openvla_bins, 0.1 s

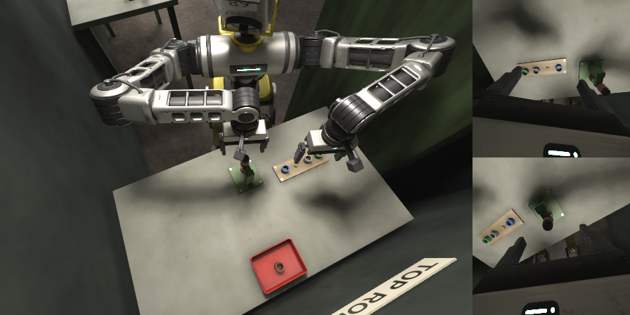R 21 -24 664, 0 43 90, -100 7 -3, 107. L 235 1 629, 0 42 91, -100 7 -3, 110. Base. Camera 793, 0 -42 -91

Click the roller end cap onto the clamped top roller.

124 125 119 128 128 128 255 128 128 128 128 128 128 255 128 128 128
